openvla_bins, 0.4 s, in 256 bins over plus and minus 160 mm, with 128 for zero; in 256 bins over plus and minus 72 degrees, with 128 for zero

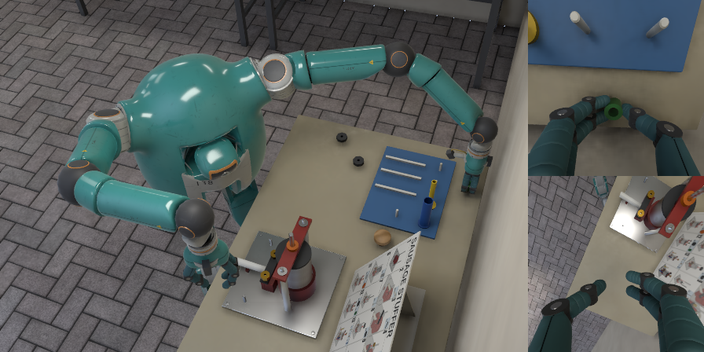R -105 223 1276, 9 62 78, 99 -16 1, 27, tips 0 -22 145, 12 22 147, -12 21 147. L 614 23 1783, 11 62 77, 38 -75 55, 13, tips 0 14 145, 12 -16 146, -12 -15 146. Base. Camera 1463, -10 -63 -77

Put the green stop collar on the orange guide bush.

128 128 128 128 128 128 55 128 128 128 128 128 128 128 128 128 117 113 103 128 131 132 1 128 128 128 128 128 128 128 128 128 128 128 128
